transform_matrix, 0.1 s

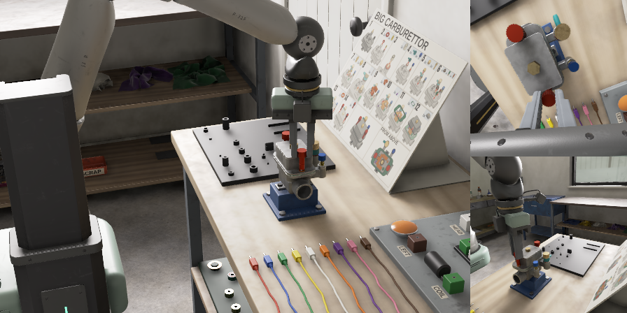R -8 -476 995, 0 0 -100, -33 -94 0, 18. Camera -1285 -23 1649, 87 -22 -44, -26 -96 -3
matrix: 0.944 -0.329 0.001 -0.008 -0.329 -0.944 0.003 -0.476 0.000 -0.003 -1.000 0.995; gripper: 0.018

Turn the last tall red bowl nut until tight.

matrix: 0.692 -0.722 0.003 -0.008 -0.722 -0.692 0.002 -0.476 0.000 -0.003 -1.000 0.994; gripper: 0.010
